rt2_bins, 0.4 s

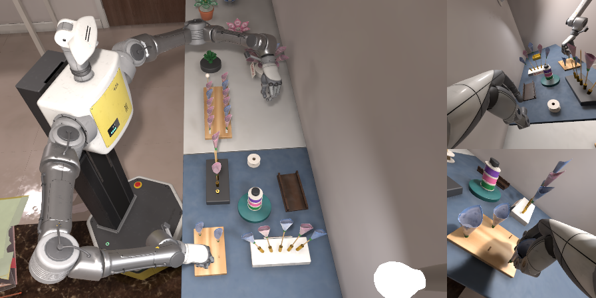R 549 -338 79, 0 0 -100, 94 35 0, 12, tips 16 34 133, 27 63 135, 6 62 135, -11 44 66. L 622 365 244, -4 -33 -94, -64 73 -24, 4, tips 17 -36 122, 18 -65 124, 7 -47 80, -11 -44 71. Base. Camera 811 -779 1397, -20 57 -79, 96 29 -3

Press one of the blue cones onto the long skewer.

0 124 154 163 127 130 128 255 128 128 128 128 127 128 128 128 128 128 129 124 128 128 128 128 128 128 244 128 128 128 128 128 128 128 128 128 128 128 128 128 128 128
